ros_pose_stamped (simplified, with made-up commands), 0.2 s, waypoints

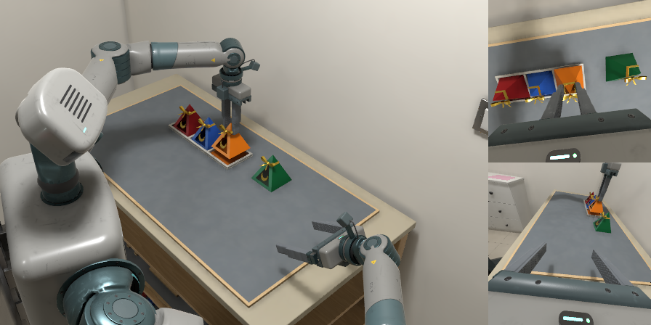R 585 88 105, -26 85 -47, 96 29 0, 116. L 607 586 117, 0 0 -100, 32 -95 0, 31. Base. Camera 39 -761 1115, 33 72 -61, 91 -40 2
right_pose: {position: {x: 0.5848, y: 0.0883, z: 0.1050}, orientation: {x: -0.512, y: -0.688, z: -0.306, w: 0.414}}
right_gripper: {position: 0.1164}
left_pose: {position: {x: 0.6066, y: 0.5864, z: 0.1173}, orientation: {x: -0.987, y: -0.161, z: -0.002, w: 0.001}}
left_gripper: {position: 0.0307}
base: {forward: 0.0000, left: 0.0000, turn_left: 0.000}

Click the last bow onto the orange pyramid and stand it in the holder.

right_pose: {position: {x: 0.5844, y: 0.0876, z: 0.1046}, orientation: {x: -0.512, y: -0.687, z: -0.306, w: 0.415}}
left_pose: {position: {x: 0.6007, y: 0.5844, z: 0.1056}, orientation: {x: -0.986, y: -0.164, z: 0.000, w: 0.002}}
left_gripper: {position: 0.0212}
base: {forward: -0.0001, left: -0.0005, turn_left: 0.000}
